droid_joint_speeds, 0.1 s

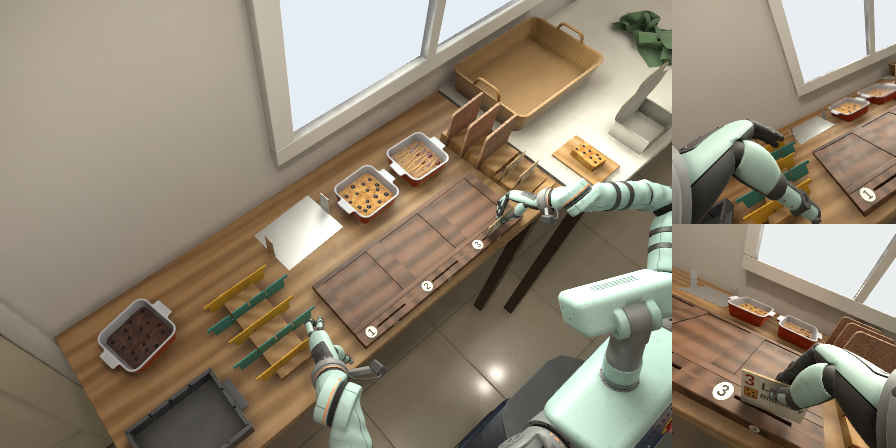R joints 73 85 -29 128 96 -81 101, 548 -193 81, 10 41 -91, 99 -9 7, 0, tips 13 33 104, 18 43 106, 4 44 105. L joints 31 99 30 94 136 -89 54, 531 391 233, 16 -45 -88, -98 0 -17, 81, tips 13 10 103, 18 -89 104, 3 -89 105. Torso joints 88. Base. Camera 256 610 1217, 41 -34 -85, -64 -77 0

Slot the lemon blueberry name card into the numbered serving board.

[0.00, -0.04, -0.03, 0.01, -0.05, -0.01, 0.03, 1.00, 0.000, 0.000, 0.000, 0.000, 0.000, 0.000, 0.000, 0.000, 0.000, 0.00, 0.00, 0.00, 0.00, 0.00, 0.00, 0.00, 0.00, 0.000, 0.000, 0.000, 0.000, 0.000, 0.000, 0.000, 0.000, 0.000, 0.000, 0.000, 0.000, 0.00]
